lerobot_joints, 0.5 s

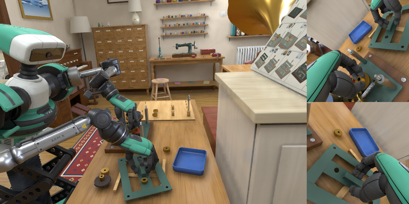R joints 85 68 -61 108 72 -65 21, 595 -261 31, 0 0 -100, 95 32 0, 23, tips 15 28 125, 23 67 125, 6 65 126, -10 40 66, -21 39 60. L joints 117 26 -90 114 59 -76 72, 519 -58 73, 9 0 -100, -93 35 -8, 6, tips 15 -34 124, 24 -54 125, 6 -57 124, -10 -43 56, -22 -42 50. Torso joints 114. Base. Camera 690 -790 435, -8 94 -33, 100 7 -6
{"right_j1.pos": 84.8, "right_j2.pos": 67.9, "right_j3.pos": -60.7, "right_j4.pos": 108.2, "right_j5.pos": 71.6, "right_j6.pos": -65.0, "right_j7.pos": 20.7, "right_grip.pos": 23, "right_thumb_x.pos": 15.2, "right_thumb_y.pos": 28.4, "right_thumb_z.pos": 124.6, "right_index_x.pos": 23.4, "right_index_y.pos": 66.9, "right_index_z.pos": 125.3, "right_middle_x.pos": 6.0, "right_middle_y.pos": 65.1, "right_middle_z.pos": 125.9, "right_ring_x.pos": -9.8, "right_ring_y.pos": 40.2, "right_ring_z.pos": 65.7, "right_little_x.pos": -21.4, "right_little_y.pos": 39.1, "right_little_z.pos": 59.8, "left_j1.pos": 116.7, "left_j2.pos": 25.7, "left_j3.pos": -90.2, "left_j4.pos": 113.9, "left_j5.pos": 58.7, "left_j6.pos": -76.5, "left_j7.pos": 71.8, "left_grip.pos": 6, "left_thumb_x.pos": 14.9, "left_thumb_y.pos": -34.4, "left_thumb_z.pos": 124.3, "left_index_x.pos": 23.8, "left_index_y.pos": -54.1, "left_index_z.pos": 125.0, "left_middle_x.pos": 6.2, "left_middle_y.pos": -56.7, "left_middle_z.pos": 124.4, "left_ring_x.pos": -10.4, "left_ring_y.pos": -43.2, "left_ring_z.pos": 55.7, "left_little_x.pos": -21.9, "left_little_y.pos": -41.7, "left_little_z.pos": 50.5, "t1.pos": 113.9, "forward.pos": 0.0, "left.pos": 0.0, "turn_left.pos": 0.0}

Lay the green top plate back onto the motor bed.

{"right_j1.pos": 84.8, "right_j2.pos": 68.0, "right_j3.pos": -60.7, "right_j4.pos": 108.2, "right_j5.pos": 71.6, "right_j6.pos": -65.0, "right_j7.pos": 20.7, "right_grip.pos": 10, "right_thumb_x.pos": 15.2, "right_thumb_y.pos": 34.5, "right_thumb_z.pos": 124.1, "right_index_x.pos": 23.5, "right_index_y.pos": 58.4, "right_index_z.pos": 125.3, "right_middle_x.pos": 7.0, "right_middle_y.pos": 61.2, "right_middle_z.pos": 125.3, "right_ring_x.pos": -9.8, "right_ring_y.pos": 40.2, "right_ring_z.pos": 65.2, "right_little_x.pos": -20.8, "right_little_y.pos": 38.9, "right_little_z.pos": 59.2, "left_j1.pos": 116.7, "left_j2.pos": 25.7, "left_j3.pos": -90.2, "left_j4.pos": 113.9, "left_j5.pos": 58.6, "left_j6.pos": -76.5, "left_j7.pos": 71.8, "left_grip.pos": 20, "left_thumb_x.pos": 14.8, "left_thumb_y.pos": -26.6, "left_thumb_z.pos": 124.4, "left_index_x.pos": 23.7, "left_index_y.pos": -63.5, "left_index_z.pos": 125.2, "left_middle_x.pos": 6.8, "left_middle_y.pos": -65.8, "left_middle_z.pos": 124.6, "left_ring_x.pos": -10.5, "left_ring_y.pos": -42.8, "left_ring_z.pos": 56.6, "left_little_x.pos": -21.2, "left_little_y.pos": -40.9, "left_little_z.pos": 51.1, "t1.pos": 113.9, "forward.pos": 0.0, "left.pos": 0.0, "turn_left.pos": 0.0}
